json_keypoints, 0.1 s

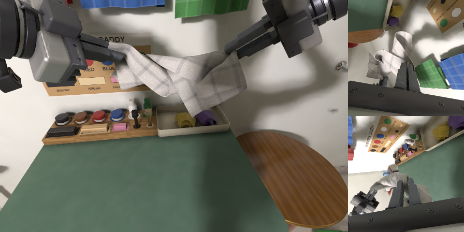R 438 -188 1168, 45 64 -63, -3 -69 -72, 12. L 449 39 1172, 60 -68 -42, 74 26 62, 2. Base. Head -10 37. Camera 126 -15 1265, 79 -14 -60, -17 -98 0
{"right": {"points": [383.5, -264.5, 1243.7, 438.2, -177.4, 1179.9, 437.1, -199.2, 1157.0]}, "left": {"points": [377.4, 120.6, 1222.8, 457.0, 41.4, 1179.0, 440.8, 35.8, 1165.3]}, "base": [0.0, 0.0, 0.000], "head": [-0.174, 0.646]}

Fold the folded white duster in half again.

{"right": {"points": [383.7, -263.5, 1235.7, 438.3, -177.1, 1171.2, 437.3, -197.5, 1149.8]}, "left": {"points": [380.6, 112.9, 1232.4, 466.1, 39.3, 1189.8, 450.2, 33.3, 1174.4]}}
